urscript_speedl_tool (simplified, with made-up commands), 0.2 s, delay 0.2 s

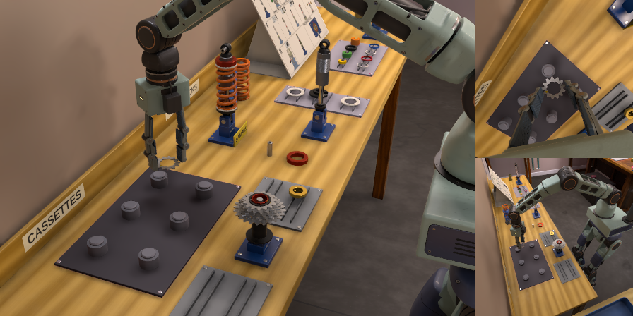R -154 715 1168, -1 100 1, 84 0 54, 54. Base. Camera 806, 0 53 85, 100 0 0

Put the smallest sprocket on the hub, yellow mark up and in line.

speedl(in_tool([-0.161, -0.011, -0.062, 0.04, -0.01, -1.26]), a=5)
rq_move(165)
set_base([0.000, 0.000, 0.00])
